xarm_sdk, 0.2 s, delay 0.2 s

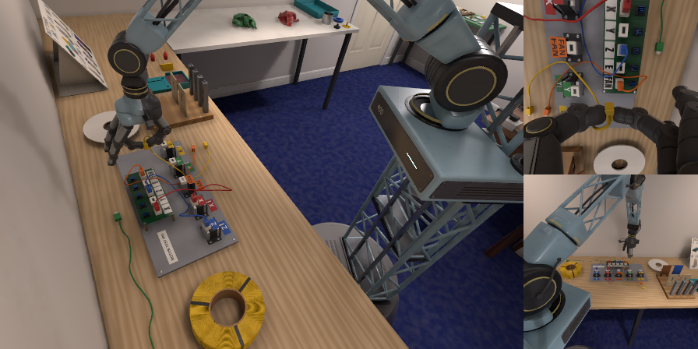R 833 -80 165, 4 3 -100, 89 44 5, 5, tips 0 -17 158, 30 97 176, 0 11 160, -30 95 176. Base. Camera 601 589 762, -14 -68 -72, -99 7 12
arm.set_servo_cartesian([833.5, -79.7, 164.7, 177.2, -0.2, 116.5])
arm.set_gripper_position(29)
arm.move_thumb(0.0, -17.3, 157.9)
arm.move_index(30.3, 97.4, 175.6)
arm.move_middle(0.0, 11.1, 160.3)
arm.move_ring(-30.3, 95.2, 176.4)
base.move(0.0, 0.0, 0.0)

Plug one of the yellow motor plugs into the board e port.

arm.set_servo_cartesian([840.8, -29.3, 118.1, 177.1, -0.3, 116.5])
arm.set_gripper_position(0)
arm.move_thumb(0.0, -1.6, 148.9)
arm.move_index(30.3, 96.9, 175.9)
arm.move_middle(0.0, -14.0, 144.3)
arm.move_ring(-30.3, 95.1, 176.5)
base.move(-0.1, 0.0, 0.0)
